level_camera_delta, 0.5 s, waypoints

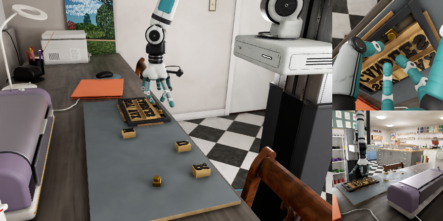R -35 355 1007, 0 100 0, -97 0 -23, 30, tips 0 -23 147, 112 -36 130, 13 18 147, -14 19 147, -109 -35 133. Base. Camera 436, 0 37 93, 100 -1 0

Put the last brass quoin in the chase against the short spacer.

R505495368499509500501i500500500m500500500r500500500l496499496 B500500500
